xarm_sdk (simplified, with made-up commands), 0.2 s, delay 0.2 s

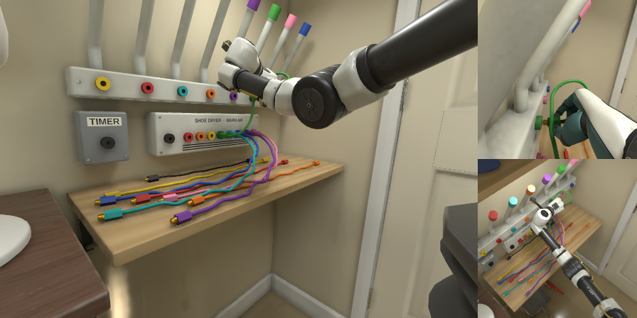R 523 -741 1038, 30 -62 -72, -56 -73 40, 2, tips 9 35 123, 16 59 126, 6 45 63, -10 43 56, -22 42 51. Base. Camera 239 68 979, 40 -89 -20, -91 -41 3
arm.set_servo_cartesian([522.6, -741.3, 1037.6, 151.0, -34.4, -20.0])
arm.set_gripper_position(20)
arm.move_thumb(8.9, 34.7, 123.0)
arm.move_index(15.7, 58.8, 125.5)
arm.move_middle(6.4, 45.1, 62.7)
arm.move_ring(-9.8, 43.1, 55.8)
arm.move_little(-21.9, 42.1, 50.6)
base.move(0.0, 0.0, 0.0)

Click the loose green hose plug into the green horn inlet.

arm.set_servo_cartesian([528.8, -742.8, 1037.7, 151.0, -34.4, -20.0])
arm.set_gripper_position(0)
arm.move_thumb(19.8, 68.6, 106.8)
arm.move_index(23.7, 23.7, 106.3)
arm.move_middle(6.3, 45.3, 63.2)
arm.move_ring(-9.9, 43.4, 55.8)
arm.move_little(-21.6, 42.1, 50.5)
base.move(-0.1, -0.1, 0.0)
